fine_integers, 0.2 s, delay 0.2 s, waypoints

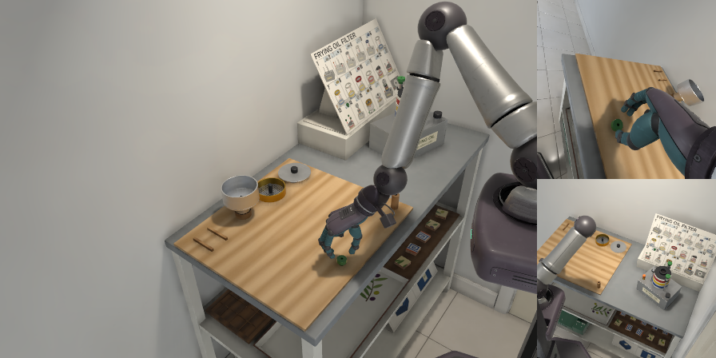R 442 50 921, 0 0 -100, 89 46 0, 36, tips 15 21 124, 24 73 125, 7 73 125, -10 40 66, -21 39 60. Base. Camera 198 854 1769, 39 -71 -59, -90 -42 -8
44206,5033,92150,16258,26862,-43,3648,1507,2115,12426,2384,7254,12545,658,7272,12539,-956,3994,6603,-2119,3873,5964,0,0,0

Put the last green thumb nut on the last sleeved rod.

44178,5086,90584,16325,26787,-4,3623,1521,2102,12425,2382,7259,12543,655,7278,12535,-959,4003,6541,-2073,3884,5896,28,34,0
